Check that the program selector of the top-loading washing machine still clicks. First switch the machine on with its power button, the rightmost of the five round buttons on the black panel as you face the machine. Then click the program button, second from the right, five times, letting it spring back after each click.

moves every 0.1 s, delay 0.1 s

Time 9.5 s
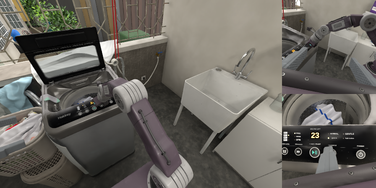C542 R430651392458581541569500572000e495566320 L410582300564532569574499432110e426546236

R511469485500500500540
R516464480500500500540
R521463475500500500540
R525465472499500500540
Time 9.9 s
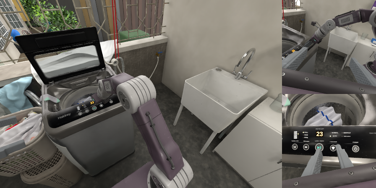C542 R436637384458581541569500572045e502555311 L410582299565532569573499432110e426546236

R526470472499500500540
R525475474499500500536
R520482478
R515488484
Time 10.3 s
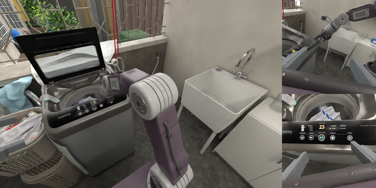C542 R446626374457580541570500572110e511547299 L410582300565532569573499432110e426546236

R509494492
R504498497
hold
hold
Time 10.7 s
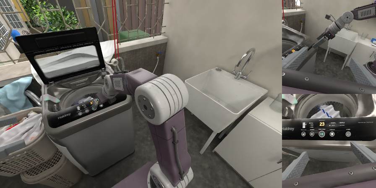C542 R448625372458581541569500572110e513546297 L410582300564532569574499432110e426546236

hold
R501499500
hold
hold
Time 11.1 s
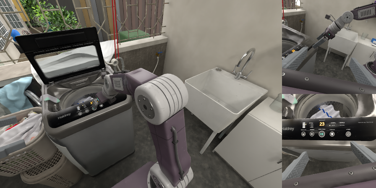C542 R448625372458581540569500572110e513546297 L410582300564532569574499432110e426546236

hold
hold
hold
hold
